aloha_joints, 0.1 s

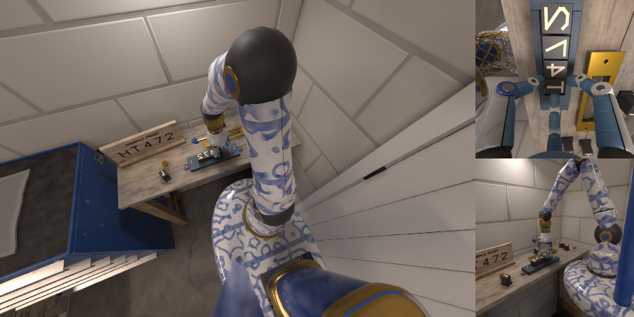R joints -12 16 -1 129 2 35 38, 399 67 61, 0 1 -100, 88 -48 0, 32, tips 0 -27 147, 24 15 147, -15 8 145. Torso joints 541. Base. Camera 1 128 687, 45 -17 -88, -36 -93 0
[-0.210, 0.277, -0.023, 2.246, 0.027, 0.616, 0.666, 0.23, 0.000, -0.027, 0.147, 0.024, 0.015, 0.147, -0.015, 0.008, 0.145, 0.541, 0.000, 0.000, 0.000]

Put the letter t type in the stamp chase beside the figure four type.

[-0.205, 0.249, -0.025, 2.237, 0.026, 0.653, 0.660, 0.26, 0.000, -0.028, 0.146, 0.026, 0.016, 0.146, -0.018, 0.010, 0.145, 0.541, 0.000, 0.000, 0.000]
